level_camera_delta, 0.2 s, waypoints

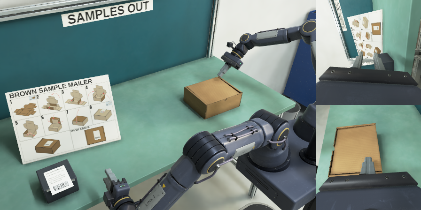R 348 791 1377, -61 71 -35, -50 0 87, 0. L -162 806 683, -48 2 88, -20 97 -13, 30. Base. Camera 923, 1 59 81, 100 -2 0

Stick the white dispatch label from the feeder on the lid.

R500500500500500500501 L455503452496483484500 B500500500
